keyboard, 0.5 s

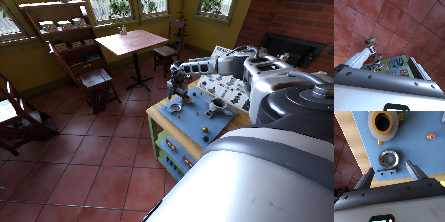R 55 489 538, 0 100 0, 73 0 -69, 88. L -392 337 -3, 0 100 0, -20 0 98, 110. Base. Head -42 47. Camera 1341, 0 73 68, 100 0 0

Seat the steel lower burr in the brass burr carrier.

R> d2 f40 w2
